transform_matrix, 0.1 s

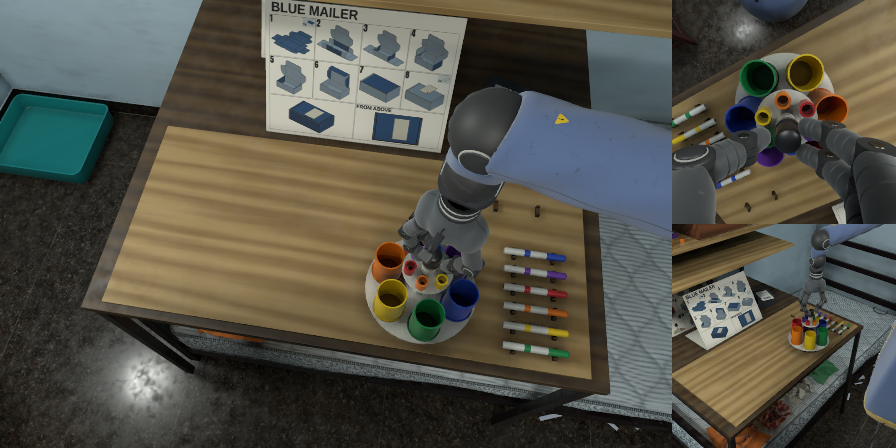R 603 -366 998, 0 1 -100, 64 76 1, 27, tips 0 -25 177, 15 24 178, -15 24 178. Base. Camera 268 -207 1797, 44 1 -90, 0 -100 -1
matrix: -0.765 0.644 0.005 0.603 0.644 0.765 0.008 -0.366 0.001 0.009 -1.000 0.998; gripper: 0.027; thumb: 0.000 -0.025 0.177; index: 0.015 0.024 0.178; middle: -0.015 0.024 0.178
base: 0.000 0.000 0.000

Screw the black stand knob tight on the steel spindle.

matrix: -0.956 0.294 0.000 0.605 0.294 0.956 0.010 -0.366 0.002 0.010 -1.000 0.999
